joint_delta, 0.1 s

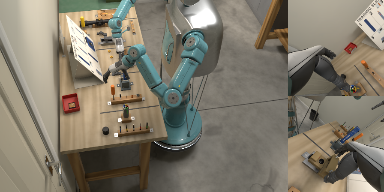R joints 67 47 -91 100 97 -45 -49, 397 -131 904, -1 0 -100, -1 100 0, 82, tips 15 -2 124, 24 95 125, 6 95 125. L joints 52 49 -30 127 50 -103 47, 456 258 1133, 0 0 -100, -100 0 0, 96, tips 15 12 123, 21 -106 124, 4 -106 125. Torso joints 390. Base. Camera 517 1360 2375, -12 -61 -78, -99 16 2

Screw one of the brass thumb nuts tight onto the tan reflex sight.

R517511509523502483520500t500500500i500500500m500500500 B500500500
